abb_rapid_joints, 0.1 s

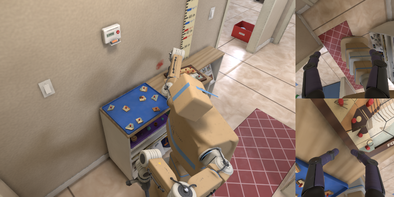R joints 53 129 -134 65 -18 47 -101, -189 -738 65, 0 0 -100, -88 48 0, 31, tips 0 -24 146, 0 24 147. L joints 118 25 -98 112 -83 22 -93, 368 162 182, 1 0 -100, 0 -100 0, 126, tips 0 75 146, 0 -74 147. Torso joints 417. Base. Camera 507 592 1286, -24 -67 -70, -95 32 1
T_ROB_R: MoveAbsJ [53.4,129.3,-133.6,65.3,-17.9,47.1,-101.2], vmax, fine, tool0;
T_ROB_R: g_MoveTo 30.6;
T_ROB_R: Set_thumb [0.0,-23.7,145.7];
T_ROB_R: Set_index [0.0,23.5,146.6];
T_ROB_L: MoveAbsJ [118.4,25.0,-97.7,111.7,-83.2,21.9,-93.3], vmax, fine, tool0;
T_ROB_L: g_MoveTo 126.1;
T_ROB_L: Set_thumb [0.0,74.5,146.0];
T_ROB_L: Set_index [0.0,-74.0,146.6];
Set_torso [416.7];
Set_base [0.0,0.0,0.0];

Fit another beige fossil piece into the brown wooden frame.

T_ROB_R: MoveAbsJ [48.9,130.8,-125.0,74.2,-21.8,41.4,-93.3], vmax, fine, tool0;
T_ROB_R: g_MoveTo 30.9;
T_ROB_R: Set_thumb [0.0,-24.6,145.6];
T_ROB_R: Set_index [0.0,23.6,146.6];
T_ROB_L: MoveAbsJ [118.3,25.0,-97.6,111.9,-83.2,21.9,-93.2], vmax, fine, tool0;
Set_base [0.2,0.1,0.0];
